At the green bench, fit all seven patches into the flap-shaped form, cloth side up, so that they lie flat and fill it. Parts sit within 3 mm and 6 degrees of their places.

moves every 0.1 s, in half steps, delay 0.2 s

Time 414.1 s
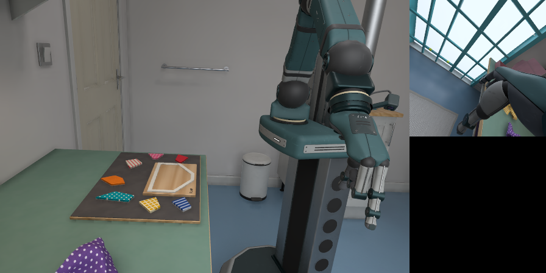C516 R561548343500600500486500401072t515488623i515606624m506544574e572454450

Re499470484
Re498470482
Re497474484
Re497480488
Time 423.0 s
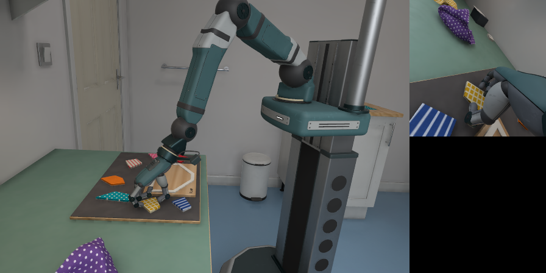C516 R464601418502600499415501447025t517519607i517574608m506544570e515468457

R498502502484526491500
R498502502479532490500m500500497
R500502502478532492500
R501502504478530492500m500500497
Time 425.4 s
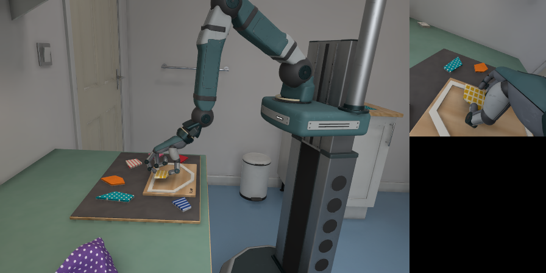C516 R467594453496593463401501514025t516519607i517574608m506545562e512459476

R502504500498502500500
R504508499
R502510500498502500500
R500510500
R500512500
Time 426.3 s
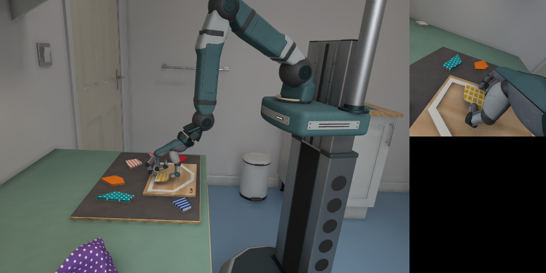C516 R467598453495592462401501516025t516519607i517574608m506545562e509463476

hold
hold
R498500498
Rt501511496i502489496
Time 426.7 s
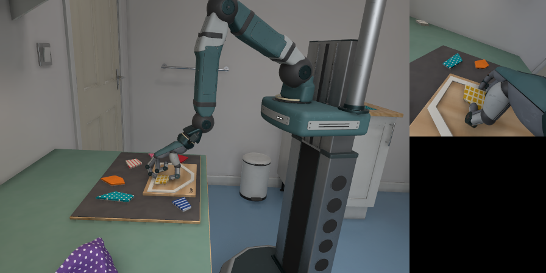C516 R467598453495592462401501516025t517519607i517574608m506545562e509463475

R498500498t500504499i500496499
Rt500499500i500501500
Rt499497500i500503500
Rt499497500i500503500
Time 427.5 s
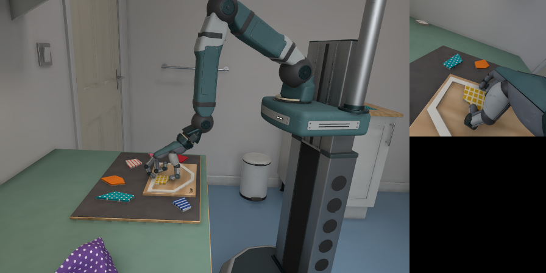C516 R467598453495592462401501516029t516516607i516577608m506544565e509463475

R500492500t500501500m500501505
R500486500
R500480500
R503478497500498500500m500500501
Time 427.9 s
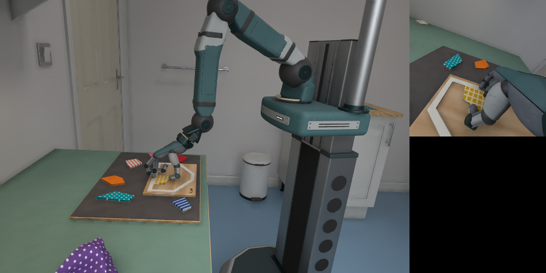C516 R467597453495592462401501516028t516517607i516577608m506543573e510462476

R512478479506488499500
R525482454515472501500
R543490421523452503500
R559496393529436504500
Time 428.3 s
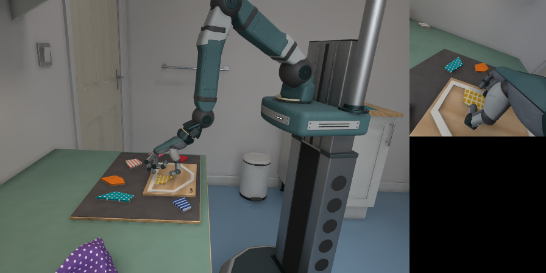C516 R468593450497593464401501510028t516517607i516577608m506543574e514458474

R565506384532428505500
R561514391530432506500
R547518414522448506500
R533516442513466503500
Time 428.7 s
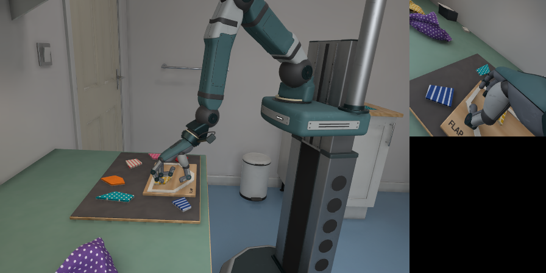C516 R480593431505599486406500465028t516517607i516577608m506543574e521457461

R520510469506482501500
R509504486
hold
hold
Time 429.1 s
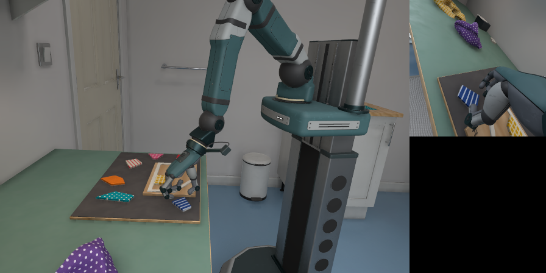C516 R486596422505600496416502446028t516517607i516577608m506543574e523458456

hold
hold
R500510500
R500518500
R500522500
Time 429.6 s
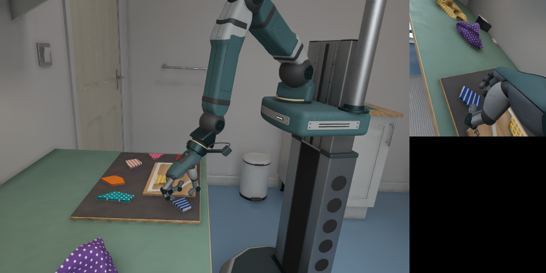C516 R486597421505600496416502446028t516517607i516577608m506543574e523459456

R500520500
R500514500
R500510500
R500506500
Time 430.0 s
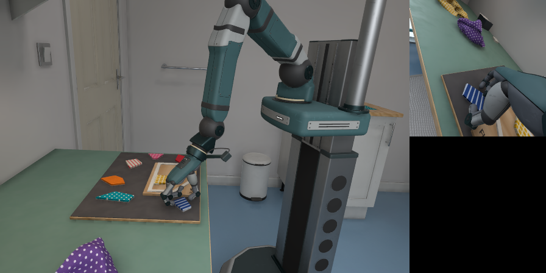C516 R486601421505600496416502446028t516517607i516577608m506543574e521462454

Rt501505499i500495500
Rt501506499
R500500502498500502500i500495500
Rt500502500i501495500
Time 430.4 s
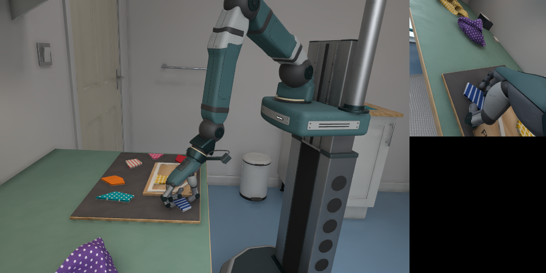C516 R486602421505600496416502446022t517521606i516573608m506543574e521463454

R500500502500500500500t499498500i500498499
Rt500504499i501493497m500500498
Rt501511497i502489495m500500497
Rt501513496i502488495m500500497
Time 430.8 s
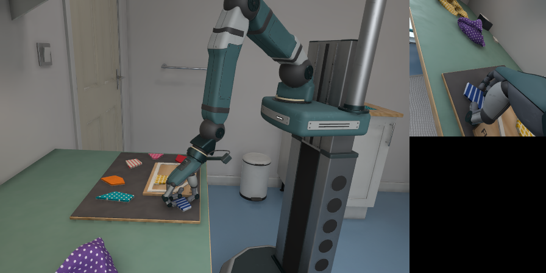C516 R486602421505600495416501446021t516521606i517570607m506543574e521463454

Rt501514496i502486495m500500497
Rt501515495m500500497
Rm500500497
R498500500498502500500m500500497
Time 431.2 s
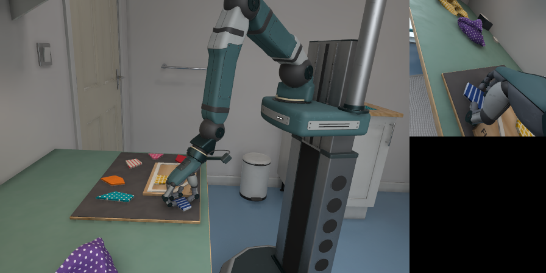C516 R486602421505600495416501446021t517522607i517570608m506544569e521463454

R498500500493512495500
R498500502486522493500m500500497
R500492502489518494500
R500486502m500500497
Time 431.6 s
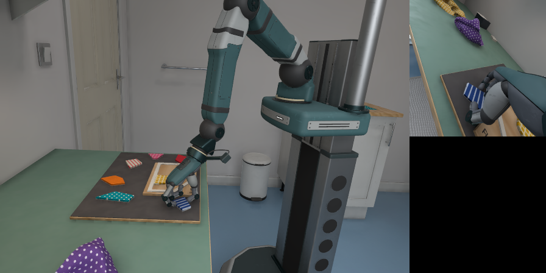C516 R486602421506599492413501451020t517522607i517571608m506544567e521463454

R500480500
R499478504
R492474522500506500500m500502499
R485472544500512500500
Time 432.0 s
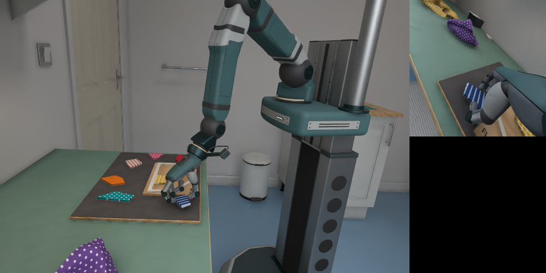C516 R486598421507599488410501456020t517522607i517571608m506544563e522460456

R475470575498520498500
R466470601498528498500
R461474615498532498500
R458482619500532500500
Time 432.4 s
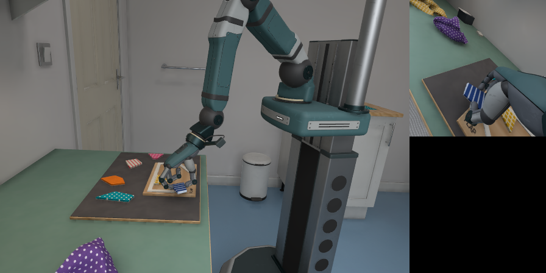C516 R481592435506599486405501469021t517522607i517571608m506545563e521454465

R458492621500532500500
R458500621500534500500
R458510621500534500500
R462516619500532500500
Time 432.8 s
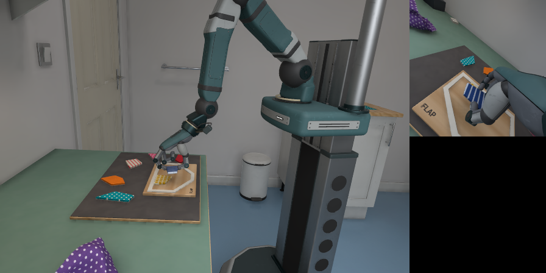C516 R473589459503599483400501492021t517522607i517571608m506545563e517452479

R468520599500526500500
R475522575500520500500
R485516546500512500500
R493508524
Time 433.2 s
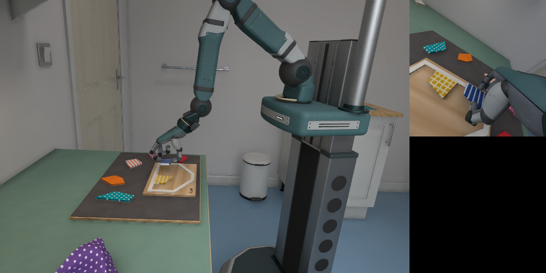C516 R466593478500598482401502511021t517522607i517571608m506545563e512455490

R498502511
R499500506
hold
hold
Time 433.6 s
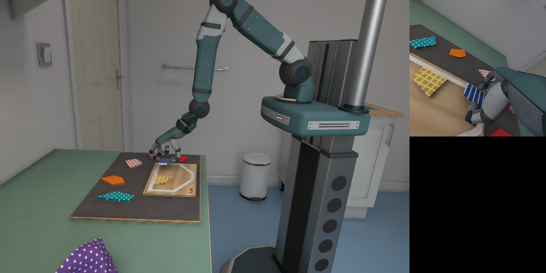C516 R465594481499598482401502513021t517522607i517571608m506545563e511456491

R503504497
R505508497502498500500
R503510497
R500510498
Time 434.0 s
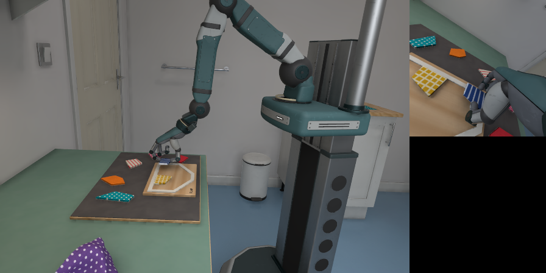C516 R466595481499599483401502512021t517522607i517571608m506545563e511456491

R500512500
R500514500500500502500
R500512500
R500510500
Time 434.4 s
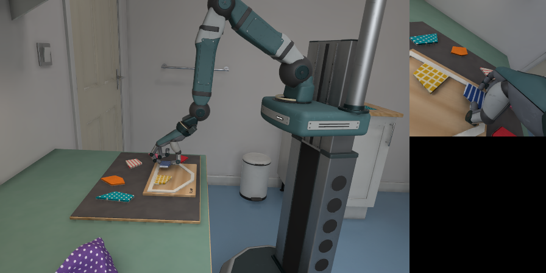C516 R466597480499599483401501512021t517522607i517571608m506545563e509459491

hold
hold
hold
hold
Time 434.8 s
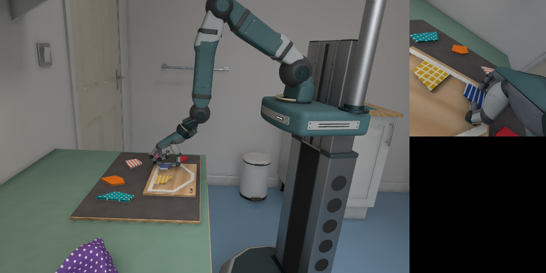C516 R466599480499599483401501512021t517522607i517571608m506545563e508460491

R498500502t501511496i502489496
Rt500504499i500496499
Rt500499500i500501500
Rt500498500i500502500
hold
Ri500502500m500500501
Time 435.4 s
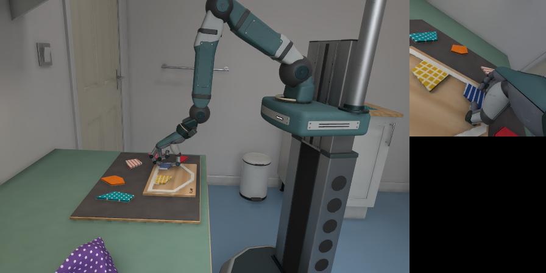C516 R466599481499599483401501512023t517521607i517571608m506545563e508460491

Rm500499505
Rm500498507
R500498500t500501500m500498508
R500492500m500500506
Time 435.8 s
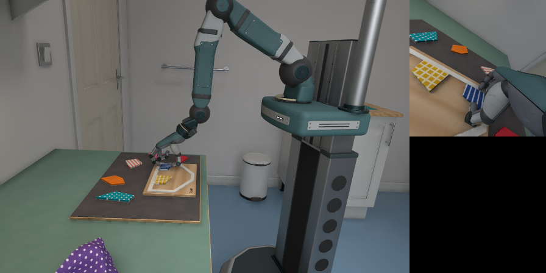C516 R466599481499599483401501512024t517520607i517573608m506544567e508460491

R500486500m500500504
R502480500
R503476503502500498500t499495500i499505500m500500501
R512478526503502497500t499494501
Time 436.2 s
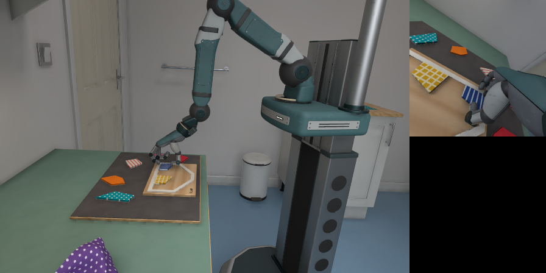C516 R466596481499599483401501512023t517521607i517573608m506543573e510458491

R524484556505506497500i499504500
R544498593509512494500
R553508615511516494500
R546516603509516494500
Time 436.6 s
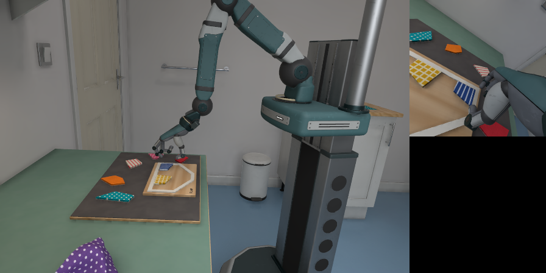C516 R471593491501599487401503516031t516515608i516578608m506544574e513453498

R532518571505510495500
R516512537503506497500
R506504517
hold
